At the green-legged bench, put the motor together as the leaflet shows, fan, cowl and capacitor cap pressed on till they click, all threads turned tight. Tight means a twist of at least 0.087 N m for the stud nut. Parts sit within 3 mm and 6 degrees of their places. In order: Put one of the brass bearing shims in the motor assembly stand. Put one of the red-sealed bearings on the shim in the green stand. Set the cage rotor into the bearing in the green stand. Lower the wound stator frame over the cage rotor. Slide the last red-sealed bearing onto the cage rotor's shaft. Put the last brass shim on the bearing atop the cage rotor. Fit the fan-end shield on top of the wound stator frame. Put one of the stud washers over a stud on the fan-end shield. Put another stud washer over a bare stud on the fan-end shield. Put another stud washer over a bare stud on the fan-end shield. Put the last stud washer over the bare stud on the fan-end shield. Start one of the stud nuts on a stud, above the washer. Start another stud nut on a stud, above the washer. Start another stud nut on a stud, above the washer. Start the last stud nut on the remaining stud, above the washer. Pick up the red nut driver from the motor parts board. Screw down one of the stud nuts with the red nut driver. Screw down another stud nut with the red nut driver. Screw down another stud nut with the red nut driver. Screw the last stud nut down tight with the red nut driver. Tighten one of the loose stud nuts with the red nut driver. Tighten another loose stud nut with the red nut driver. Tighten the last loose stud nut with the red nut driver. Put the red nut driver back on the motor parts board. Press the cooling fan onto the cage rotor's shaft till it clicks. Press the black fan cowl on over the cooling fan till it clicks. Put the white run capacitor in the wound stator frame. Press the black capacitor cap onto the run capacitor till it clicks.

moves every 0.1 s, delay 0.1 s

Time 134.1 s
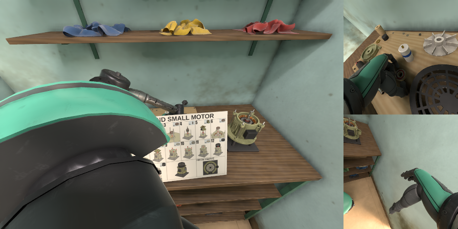C539 R609525184500600500576500565096t515488623i521606624m504606625r487607622l472604602e564536115 L497642399509598515585500447029t516483607i516423608m506457574r490460566l479461559e454545345 E557539

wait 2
Lt501495500i500505500
hold
Li500505500
Lt500497500i500505500
Li501505500
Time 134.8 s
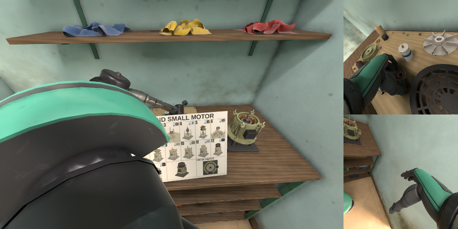C539 R609525184500600500576500565096t515488623i521606624m504606625r487607622l472604602e564536115 L497642399509598515585500447022t517479607i517427608m506457574r490460566l479461559e454546345 E557539

Li501505500
Lt500503500i500501500
Lt500500499i500502499m500500499r500500499l500500499
Lt500496499i500504498m500500497r500500497l500500497
Lt500494498i501506497
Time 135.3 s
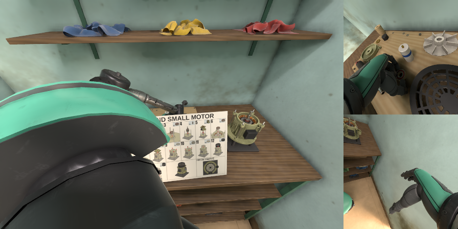C539 R609525184500600500576500565096t515488623i521606624m504606625r487607622l472604602e564536115 L497642399509598515585500447020t517479607i517431608m506457574r490460566l479461559e454545345 E557539

Lm500500497r500500497
Lt501494498i501508498m500500497r500500497l501499498
Lm500500497l501499498
Lm500500497r500500497l501499498
Lm500500497r500500497l500500498
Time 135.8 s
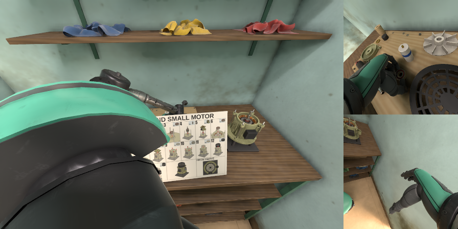C539 R609525184500600500576500565096t515488623i521606624m504606625r487607622l472604602e564536115 L497642399509598515585500447017t517477606i517432608m506457569r490460561l479460555e454545345 E557539

L500497500m500500497l500500498
L501491500m500500497r500499497l500500498
L503482501
L506473502m500499498l500499498
L514468502500502500500
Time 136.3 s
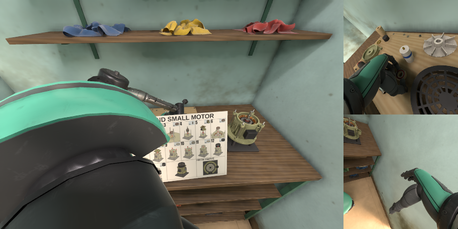C539 R609525184500600500576500565096t515488623i521606624m504606625r487607622l472604602e564536115 L497638399509598515585500447017t517477607i517432608m506457565r490459557l479459552e453544345 E557539

L525465504500503500500m500499498r499499499
L537466505500504500500
L545469505500505500500
L550473503501506500500t499494498r500498499e529500508
L552474501501506500500
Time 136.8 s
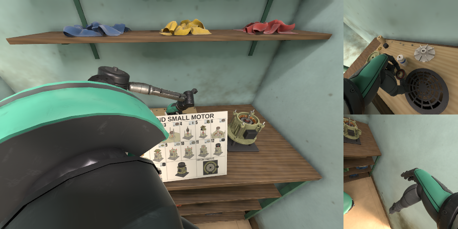C539 R609525184500600500576500565096t515488623i521606624m504606625r487607622l472604602e564536115 L512622401510598514582500443018t517476607i517432608m506455563r490458556l478458551e457543346 E557539

L552475498501505500500
L551476495500505500500
L551476493500506500500
L551476491500506500500
L551477488501506500500
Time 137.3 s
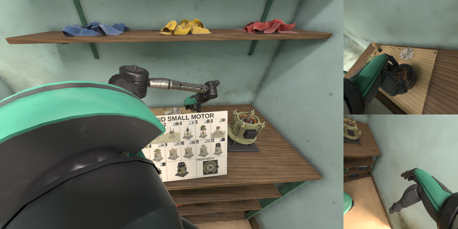C539 R609524184500600500576500565096t515488623i521606624m504606625r487607622l472604602e564536115 L538609400511598513576500435018t516476607i517432608m506455563r490457556l478458551e474542349 E557539

L551478486501505500500
L550478484500505500500e539494495
L549478482500506500500e538493493
L549478480500506500500e540491491
L548479478501505500500
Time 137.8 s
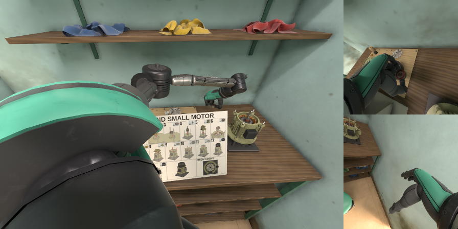C539 R609524184500600500576500565096t515488623i521606624m504606625r487607622l472604602e564536115 L564598392512598512569500428018t516476607i517432608m506455563r490457556l478458551e493541347 E557539

L547480476501505499500
L545480475500505499500
L542484476500505500500
L537487477500504500500
L531490480501503500500
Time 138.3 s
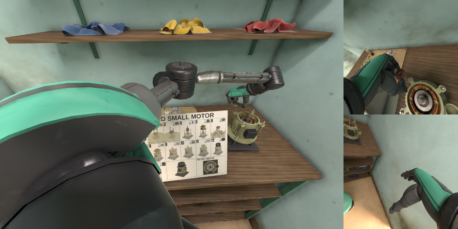C539 R609524184500600500576500565096t515488623i521606624m504606625r487607622l472604602e565535116 L585588382514598511563500423018t516476607i517432608m506455563r490457556l478458551e513537339 E557539

L526493483501503499500
L520496486
L515498489500502499500
L510499493
L507500496500501500500
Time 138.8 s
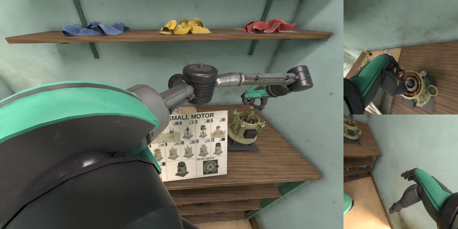C539 R609524184500600500576500565096t515488623i521606624m504606625r487607622l472604602e565535116 L600584372514598511559501419018t516476607i517432608m506455563r490457556l478458551e524536332 E557539

L504500497
hold
hold
hold
L500500500
L500501499499500500500
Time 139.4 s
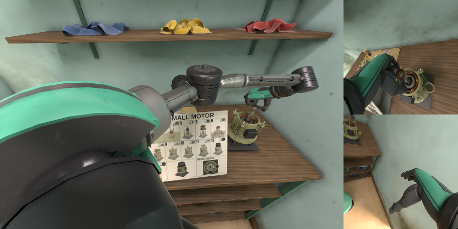C539 R609524184500600500576500565096t515488623i521606624m504606625r487607622l472604602e565535116 L602585371514598511558501419018t516476607i517432608m506455563r490457556l478458551e525537330 E557539

L499503499498500500500
L498505499497500500500
L498505499
L499505499499500499500e497499502
L499505500
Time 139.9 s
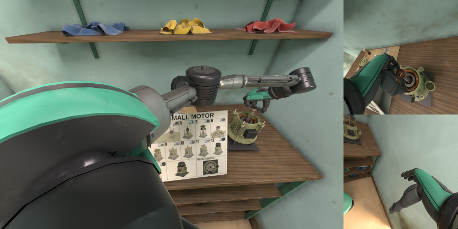C539 R609524184500600500576500565096t515488623i521606624m504606625r487607622l472604602e565535116 L601587370515599508558498419018t516476607i517432608m506455563r490457556l478458551e525537330 E557539

L499505500
L499506500
L500506500
L500505500
L500505500499500500500
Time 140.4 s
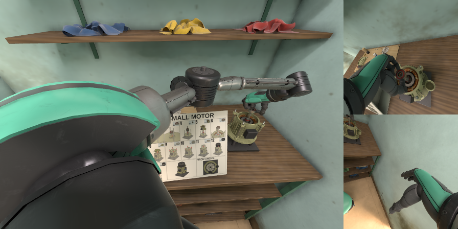C539 R609524184500600500576500565096t515488623i521606624m504606625r487607622l472604602e565535116 L601590370515599508558498419018t516476607i517432608m506455563r490457556l478458551e525538331 E557539

L500505500
L500506500
L500505500
L500505500
L500505500
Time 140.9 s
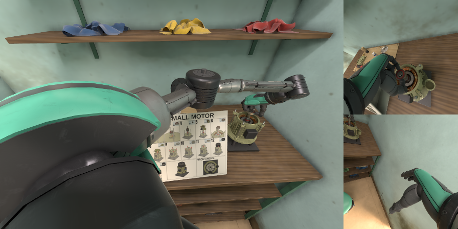C539 R609524184500600500576500565096t515488623i521606624m504606625r487607622l472604602e565535116 L601593370515599507558497419018t516476607i517432608m506455563r490457556l478458551e525539330 E557539

L500506499
L499506500
L499506500
L500505500
L500505500
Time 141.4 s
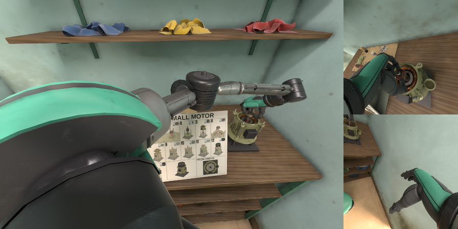C539 R609524184500600500576500565096t515488623i521606624m504606625r487607622l472604602e565535116 L601596370515599507558497419018t516476607i517432608m506455563r490457556l478458551e525541330 E557539

L500505500
L500505500
L500505500
L500505500
L500506499
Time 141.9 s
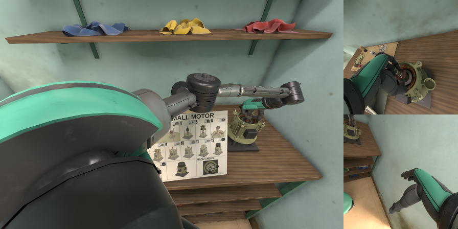C539 R609524184500600500576500565096t515488623i521606624m504606625r487607622l472604602e565535116 L601599370515599507558497419018t516476607i517432608m506455563r490457556l478458551e525542330 E557539

L500506499
L500505500
L500503500
L500502500
hold
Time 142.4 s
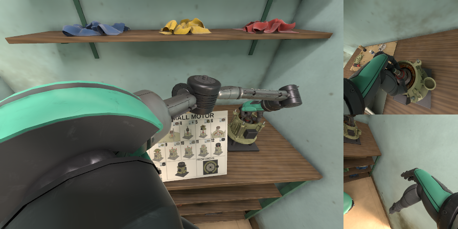C539 R609524184500600500576500565096t515488623i521606624m504606625r487607622l472604602e565535116 L601601370515599507558497419018t516476607i517432608m506455563r490457556l478458551e526544329 E557539

hold
Lt501496498i501506498
L500501500t500498499i500502499
Lt500501500i500499500
hold
Lt500503500i500498500
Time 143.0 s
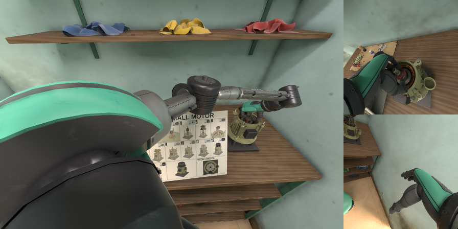C539 R609524184500600500576500565096t515488623i521606624m504606625r487607622l472604602e565535116 L601602370515599507558497419018t517476607i517432608m506455563r490457556l478458551e526544329 E557539

Lt499503500i499498500
Lt499505500i499496500
Lt499502500i499496500m500500502r500501501l500501501
Lm500501506r500501502l501502503
Lt501499499r500502506l500502505
Li500500499m500500506r500501504
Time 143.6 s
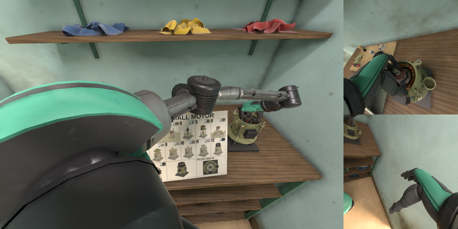C539 R609524184500600500576500565096t515488623i521606624m504606625r487607622l472604602e565535116 L601602370515599507558497419026t516481607i516426608m506456565r490458557l478459552e526544329 E557539

Lm500500506r500503504
L500498500t500499500r500502504l501500502
L499492500
L499485500m500500502l501500502
L497475501r500499501l500500502
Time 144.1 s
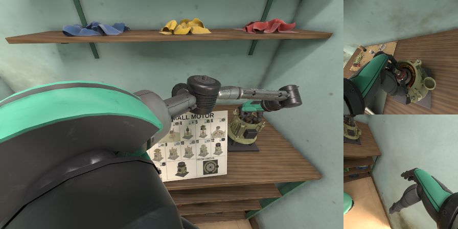C539 R609524184500600500576500565096t515488623i521606624m504606625r487607622l472604602e565535116 L601601370515599507558497419024t517480606i516426607m506456573r490461563l478461557e525543329 E557539

L491469503r500499501e489484511
L476471507r500499501l500500502
L460480511500499500500r500499501
L448494515500498500500
L444504517500497501500
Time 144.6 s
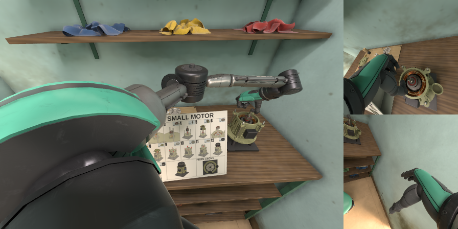C539 R609524184500600500576500565096t515488623i521606624m504606625r487607622l472604602e564535116 L592588373516598508559497419024t516480606i516426607m506456574r490460565l479461560e515538338 E557539

L442510517500496501500
L443510516499496501500e448501516
L443511515499495501500e449499512
L444511515500494501500e453498508
L444513515500493501500
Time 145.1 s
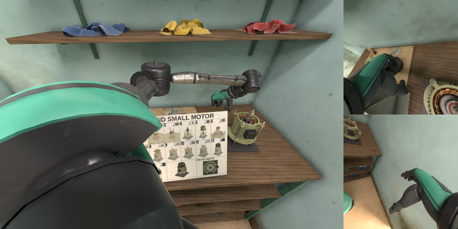C539 R609524184500600500576500565096t515488623i521606624m504606625r487607622l472604602e564536115 L564592381515598509564497423024t516480606i516426607m506456574r490460566l479461560e489539348 E557539

L445513516500493500500
L445516516500492500500
L445518516500492501500
L446517515500492501500
L446517515500492501500
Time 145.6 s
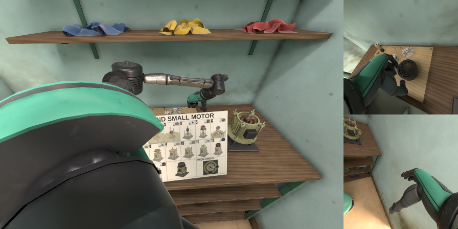C539 R609524184500600500576500565096t515488623i521606624m504606625r487607622l472604602e565536115 L536599389513598511573498432024t516480606i516426607m506456574r490460566l479461560e466539348 E557539

L446518515500492500500
L446518515500492500500
L446518515500492500500
L446518515500492501500
L446517515500492501500
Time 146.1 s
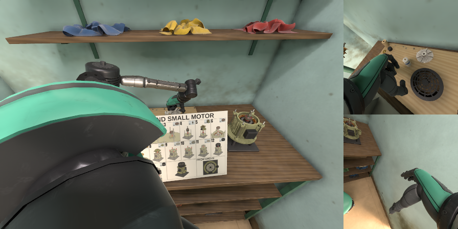C539 R609524184500600500576500565096t515488623i521606624m504606625r487607622l472604602e565536115 L508608397511598513582498442024t516480606i516426607m506456574r490460566l479461560e448538344 E557539

L446517516500492501500
L446518515500492500500
L446518515500492500500
L447517515500492500500
L447517515500492501500
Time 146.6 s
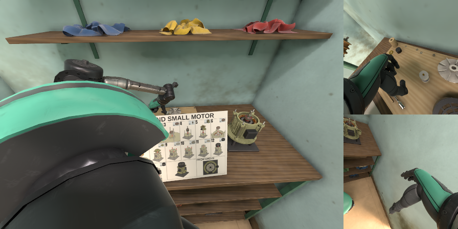C539 R609524184500600500576500565096t515488623i521606624m504606625r487607622l472604602e565536115 L480618404509599515589499454024t516480606i516426607m506456574r490460566l479461560e438535338 E557539

L446518515501492501500
L446518516501492500500
L446518515500492500500
L449516515500493501500
L454515513500494501500
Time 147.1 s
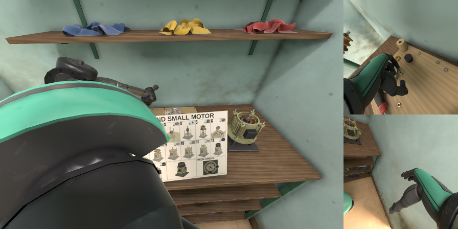C539 R609524184500600500576500565096t515488623i521606624m504606625r487607622l472604602e564536115 L453627412506599516595499467024t516480606i516426607m506456574r490460566l479461560e434534336 E557539

L459513512501494501500
L465511510501495500500
L471509508500496500500
L478507506500497500500
L484505504500497501500
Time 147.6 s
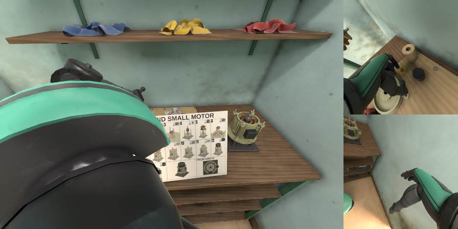C539 R609524184500600500576500565096t515488623i521606624m504606625r487607622l472604602e564536115 L434633418504598517597500476024t516480606i516426607m506456574r490460566l479461560e436536338 E557539

L490504502
L494502502
L496501501500499500500
hold
hold
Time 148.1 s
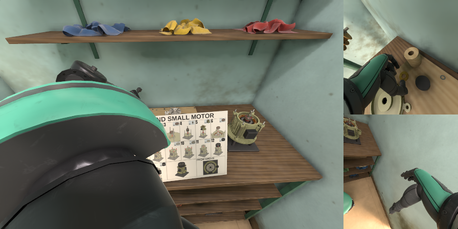C539 R609524184500600500576500565096t515488623i521606624m504606625r487607622l472604602e564536115 L427635420503598517598501479024t516480606i516426607m506456574r490460566l479461560e438537339 E557539

hold
L500505500t500504500i500497500
L500510501
L500514501
L499513501
L500511500
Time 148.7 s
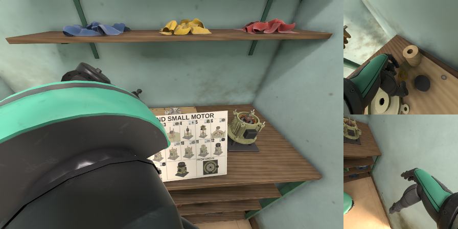C539 R609524184500600500576500565096t515488623i521606624m504606625r487607622l472604602e565536116 L427638420503598517598501480028t516483606i516423607m506456574r490460566l479461560e440540340 E557539

L500507499
L500504499
hold
L500503500t499501500
hold
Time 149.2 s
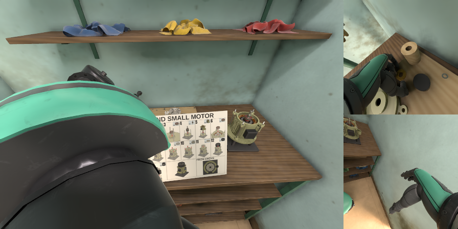C539 R609524184500600500576500565096t515488623i521606624m504606625r487607622l472604602e564536116 L427642420503598517598500480028t517483607i516423607m506456574r490460566l479461560e442541341 E557539

Lt498501500
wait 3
L500502500500501501500
hold
Lt498501500
hold
hold
L500502499t500495500i500505500
hold
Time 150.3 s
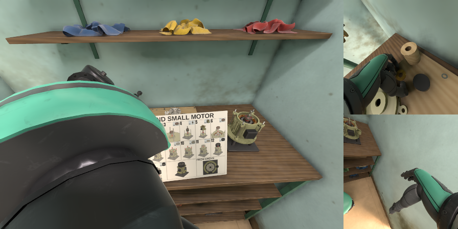C539 R609524184500600500576500565096t515488623i521606624m504606625r487607622l472604602e564536116 L427642420503598517598501479029t516483607i516423607m506456574r490460566l479461560e442541341 E557539

L500501499
Lt500496500i501505501
Lt500497500i501505500
hold
Lt500497500i499500500
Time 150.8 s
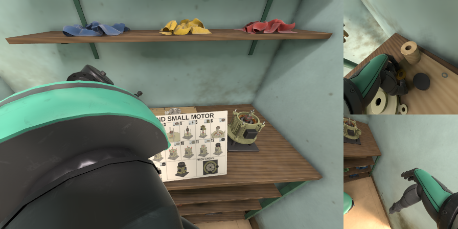C539 R609524184500600500576500565096t515488623i521606624m504606625r487607622l472604602e564536116 L427642420503598517598501479020t517479606i517431608m506456574r490460566l479461560e442541340 E557539

Lt500496500i499499500
Lt500496500
Lt500496500
Lt500499499i500502499
Lt500497499i501505499m500500497r500500498l500500498
Lr500500497l501500497
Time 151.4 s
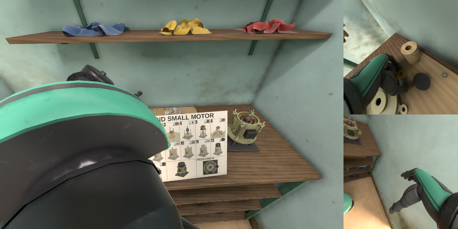C539 R609524184500600500576500565096t515488623i521606624m504606625r487607622l472604602e564536116 L427642420503598517598501479017t517476606i517431607m506456574r490459566l479461560e442541340 E557539

Lt500496499m500500497
Lm500500497r500500497l501499497
Lm500500497r500500497
Lm500500497l500500498
L500497500m500500497r500500497l500500498
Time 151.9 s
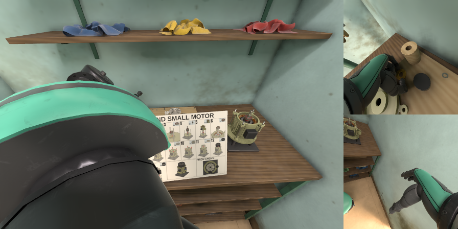C539 R609524184500600500576500565096t515488623i521606624m504606625r487607622l472604602e564536116 L427642420503598517598501479017t517476607i517432608m506456569r490460561l479460555e442541340 E557539

L501491501
L505484500500501500500t500497499i500503499m500500497r500499498l500499498
L511477498500503500500t500498499i500502499m500500499
L523474493500505500500r499499500l500499500
L537476489500508500500m500500501r499499501l500500501
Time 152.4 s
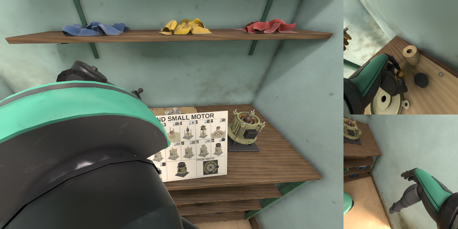C539 R609524184500600500576500565096t515488623i521606624m504606625r487607622l472604602e565536115 L430635419503598517597501477017t517475607i517432608m506456566r490459558l479459553e438538338 E557539

L547480486500510499500i500503499m500500502
L552481486500511499500m500500501r500500501
L553482486500511500500t501497499i501505498
L554482485500511500500m500500499r500500499l501500499
L554482484499512499500t500496499m500499498
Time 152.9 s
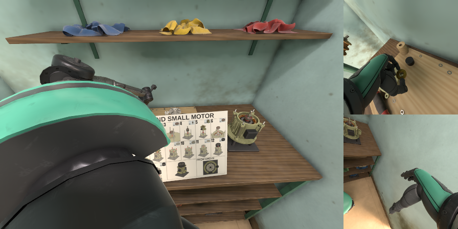C539 R609524184500600500576500565096t515488623i521606624m504606625r487607622l472604602e565536116 L451625413505598517592501462016t517475607i517431608m506456567r490459560l478459554e433532335 E557539

L554482485499512499500r500499498
L553482485500511500500l500500499
L553482485500511500500m500500499
L553482485500511500500
L554482485499512500500
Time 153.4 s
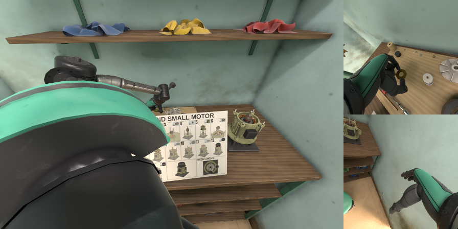C539 R609524184500600500576500565096t515488623i521606624m504606625r487607622l472604602e565536116 L482615404509598515582501443017t517475607i517432608m506455565r490458558l478459553e435533337 E557539

L553482485500512500500t500497499
L553482485500512500500t500498499i500503499m500500501r500500501
L553482485500511499500m500500502l500500501
L553482485500511499500r500501502
L553482485500511500500m500501502l501500502
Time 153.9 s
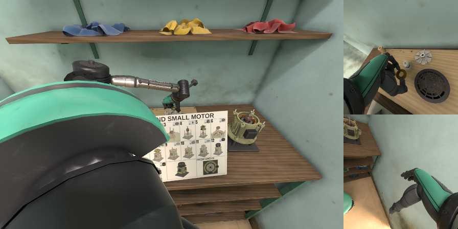C539 R609524184500600500576500565096t515488623i521606624m504606625r487607622l472604602e565536116 L509606397512599512569501427017t517475607i517432608m506456566r490458559l478459553e443536341 E557539

L554482485500512500500
L553482485500512500500e532505511
L553482485500511500500
L553482486500511499500
L554485485499511499500
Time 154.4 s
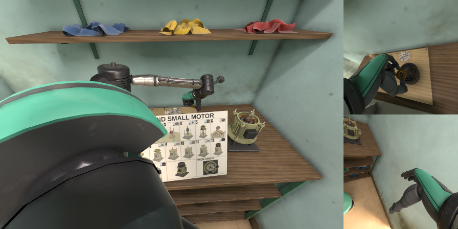C539 R609524184500600500576500565096t515488623i521606624m504606625r487607622l472604602e565536115 L534598390514599510554501416016t517475607i517432608m506456567r490459560l479459554e458540347 E557539

L554486485500511499500
L555488484500511500500
L555489485500510500500
L555490485500509500500e546500498
L555490484501507499500e546498495
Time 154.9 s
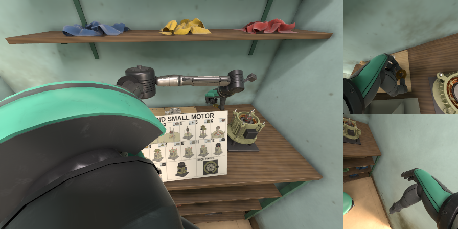C539 R609524184500600500576500565096t515488623i521606624m504606625r487607622l472604602e565536115 L564591381515599506536500407016t517475607i517432608m506456567r490459560l479459554e478543349 E557539

L554490484501506499500
L550491485500505499500t500497499i500504499
L545493487500504500500l500500499
L538494489t501496498i501505498m500499499r500499499
L532496491501501499500m500499498r500499498
